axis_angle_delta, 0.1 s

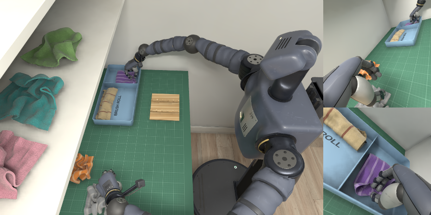R 665 -535 809, -9 1 -100, 100 -1 -9, 7, tips 15 36 123, 24 58 125, 6 58 125, -10 40 66, -22 39 59. L 628 202 928, -2 -35 -94, -69 68 -25, 29, tips 15 -25 124, 23 -69 125, 7 -70 125, -10 -40 66, -22 -39 59. Base. Camera 427 546 1840, 3 -63 -78, -100 -5 0

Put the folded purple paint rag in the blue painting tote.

right position: -0.1 0.0 -0.1; rotation: -0.29 -0.96 -0.01 1.5; gripper: 0.5; thumb: 0.0 0.1 0.0; index: -0.1 0.0 0.0; middle: 0.0 -0.1 0.1; ring: 0.0 0.0 0.0; little: 0.0 0.0 0.0
left position: 0.0 0.0 0.0; gripper: 3.0; thumb: 0.0 0.0 0.0; ring: 0.0 0.0 0.0; little: 0.0 0.0 0.0
base: 0.0 0.0 0.0
